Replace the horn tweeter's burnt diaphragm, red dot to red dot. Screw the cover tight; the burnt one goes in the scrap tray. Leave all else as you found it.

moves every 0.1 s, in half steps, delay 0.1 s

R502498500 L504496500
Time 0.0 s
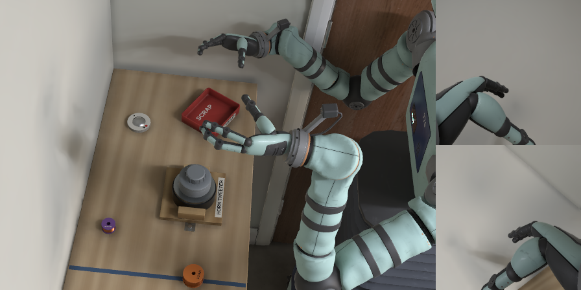C552 R525792544462483409408495540081t513490603i518589604m503590605e622847574 L522727445428486568567508573081t513510603i518411604m503411605e573806411

B501504500
B502514500
R502496496 B504527500
B506540500
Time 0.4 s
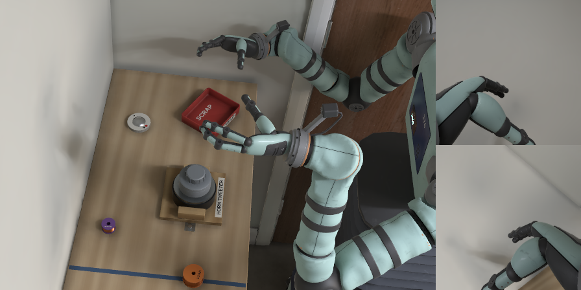C552 R525792542462482409408495540081t513490603i518589604m503590605e621847571 L521726443428486568567509573081t513510603i518411604m503411605e572806408

B508550500
B508556500
B509559500
B509558500
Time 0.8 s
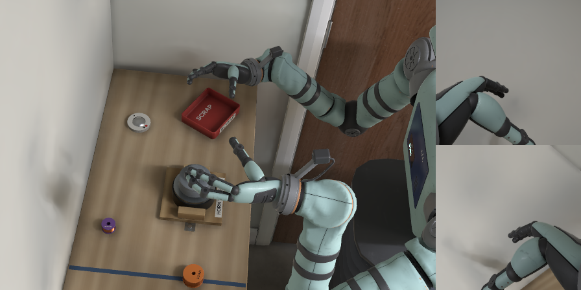C552 R519792517462483409408495540081t513490603i518589604m503590605e616847550 L515727417428486568567508573081t513510603i518411604m503411605e568806387

B508555501
L504496508 B507548501
B506538500
B504526500
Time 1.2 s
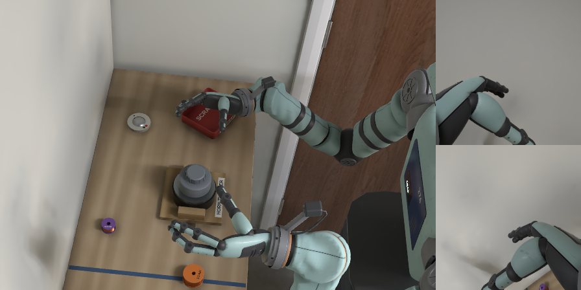C552 R514792494462483409408495540081t513490603i518589604m503590605e611847527 L510727394428486568567508574081t513510603i518411604m503411605e562806364

B502513500
hold
hold
hold
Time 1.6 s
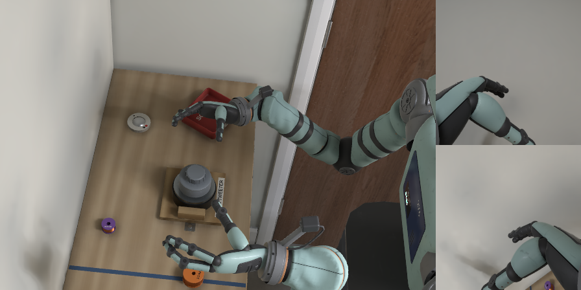C552 R513792490462483409408495540081t513490603i518589604m503590605e609847520 L509727391428486568567508573081t513510603i518411604m503411605e560806357

hold
hold
hold
hold
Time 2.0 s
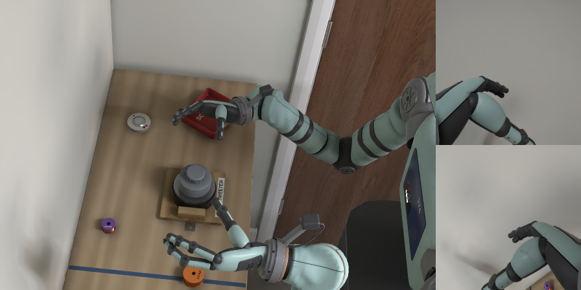C552 R513792490462483409408495540081t513490603i518589604m503590605e609847520 L509727390428486568567508573081t513510603i518411604m503411605e560806357

hold
hold
hold
R504496496504500502500
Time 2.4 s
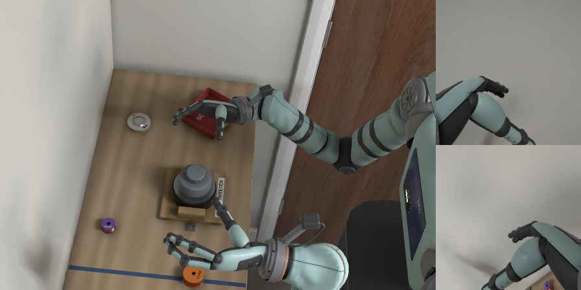C552 R513792490462483409408495540081t513490603i518589604m503590605e609847520 L509727391428486568567508573081t513510603i518411604m503411605e560806357

R506492486518498504500
R512490472540494511500e483480546
R521492462562492517500e477464576
R527502460580490519500e473448594
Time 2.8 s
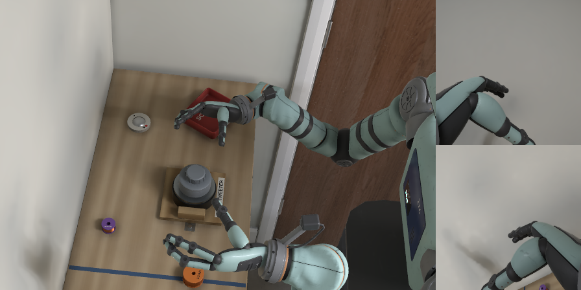C552 R514791485465501406408482535081t513490603i518589604m503590605e607845525 L509727391428486568567508573081t513510603i518411604m503411605e560806357

R530516466596490523500e470430604
R532530482606490526500e474412610
R530540506610492526500e482398608
R528544530606494524500e491390598
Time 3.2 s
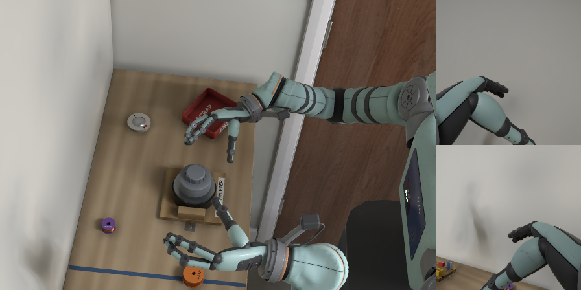C552 R520799480465560428412452502081t513490603i518589604m503590605e603831546 L509727391428486568567508573081t513510603i518411604m503411605e560806357

R525542548598496519500e501392584
R519532556582498513500e505402564
R515520552564500509500e507420546
R511510540544500507500e506446526
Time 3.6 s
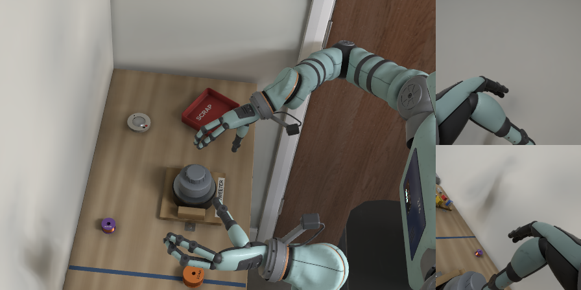C552 R524808493456588480419452466081t513490603i518589604m503590605e603808565 L509727391428486568567508573081t513510603i518411604m503411605e560806357

R506502520522500502500e502474512
hold
R502498500
hold
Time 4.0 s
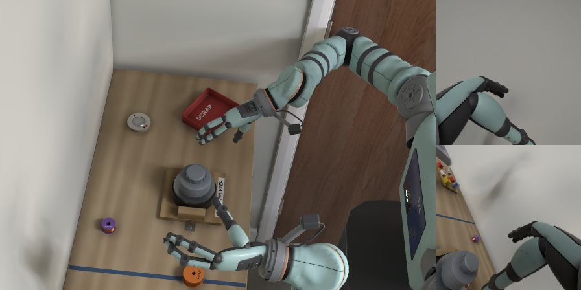C552 R525810497455589493420456459081t513490603i518589604m503590605e604801568 L509727391428486568567508573081t513510603i518411604m503411605e560806357

hold
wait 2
R504494498
R504494496
hold
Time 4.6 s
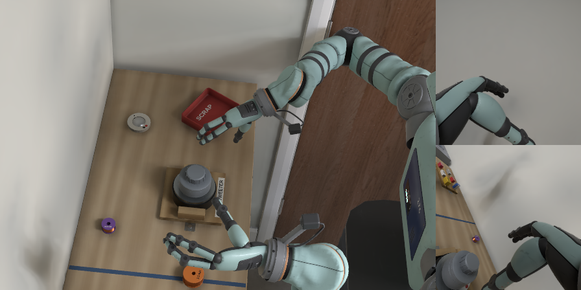C552 R526809497455589493420456459081t513490603i518589604m503590605e604801569 L509727391428486568567508573081t513510603i518411604m503411605e560806357

hold
R488512492502498494500
R470530482504496484500
R458548477508492466500
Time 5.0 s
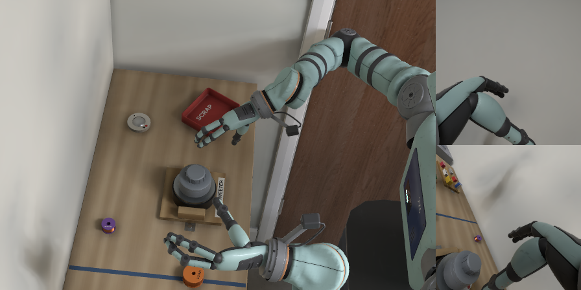C552 R524812496459591494418460458081t513490603i518589604m503590605e603801568 L509727391428486568567508573081t513510603i518411604m503411605e560806357

R456562475513488450500
R464572479513486448500
R478578486509488456500
R492568494504494476500
